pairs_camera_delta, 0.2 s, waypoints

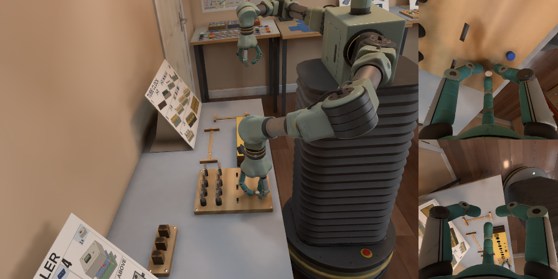R 190 -363 1503, 11 83 54, 66 34 -66, 30, tips 0 -23 132, 20 11 133, -20 11 133. L 156 169 1005, 11 83 54, 55 -51 66, 23, tips 0 20 147, 17 -10 146, -17 -9 146. Base. Camera 732, -11 -83 -54

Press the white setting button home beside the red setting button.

R: position x=+0 y=+0 z=+0 grip=+1 thumb thumb_x=+0 thumb_y=+0 thumb_z=+0 index index_x=+0 index_y=+0 index_z=+0 middle middle_x=+1 middle_y=+0 middle_z=+0 | L: position x=+0 y=+0 z=+0 grip=-8 thumb thumb_x=+0 thumb_y=-5 thumb_z=+0 index index_x=-5 index_y=+3 index_z=+0 middle middle_x=+4 middle_y=+2 middle_z=+0 | base forward=+0 left=+0 turn_left=+0.0
